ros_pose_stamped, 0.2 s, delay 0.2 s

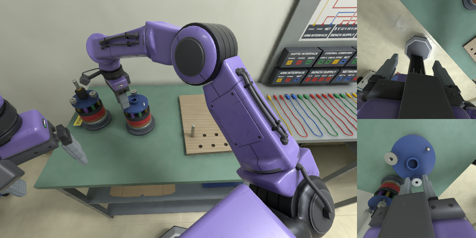R 614 -121 175, 0 1 -100, -100 -8 0, 33. L 349 85 307, 0 0 -100, 0 -100 0, 94. Base. Head -34 49. Camera 115 -44 591, 55 -37 -75, -57 -83 0
right_pose: {position: {x: 0.6143, y: -0.1212, z: 0.1746}, orientation: {x: -0.734, y: 0.679, z: 0.001, w: 0.003}}
right_gripper: {position: 0.0325}
left_pose: {position: {x: 0.3490, y: 0.0848, z: 0.3066}, orientation: {x: 1.000, y: 0.000, z: 0.000, w: 0.000}}
left_gripper: {position: 0.0940}
base: {forward: 0.0000, left: 0.0000, turn_left: 0.000}
head: {pan: -0.600, tilt: 0.848}

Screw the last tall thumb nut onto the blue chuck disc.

right_pose: {position: {x: 0.6056, y: -0.1324, z: 0.1960}, orientation: {x: -0.743, y: 0.670, z: 0.001, w: 0.002}}
left_pose: {position: {x: 0.3491, y: 0.0848, z: 0.3065}, orientation: {x: 1.000, y: 0.000, z: 0.000, w: 0.000}}
